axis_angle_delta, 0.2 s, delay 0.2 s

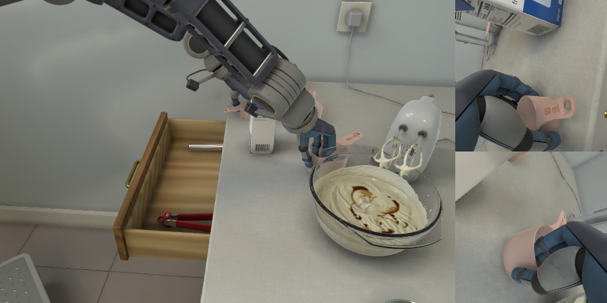R 839 -425 774, 0 -17 -99, 100 0 0, 2, tips 13 29 104, 18 44 105, 3 44 105, -11 43 103. L 881 -177 761, 32 12 -94, -36 93 0, 44, tips 13 -10 105, 18 -66 105, 4 -66 106, -11 -64 103. Camera 325 -795 1237, 50 63 -59, 79 -61 1

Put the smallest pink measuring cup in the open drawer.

right position: 0.0 0.3 0.9; gripper: 0.0; thumb: 0.1 1.4 -0.5; index: -0.1 -0.8 -0.4; middle: 0.0 -0.2 -0.1; ring: 0.0 -0.2 -0.1
left position: -0.1 0.1 1.0; gripper: 2.6; thumb: 0.1 -1.5 -0.2; index: 0.0 0.9 -0.1; middle: 0.0 0.5 -0.1; ring: 0.0 0.4 0.0
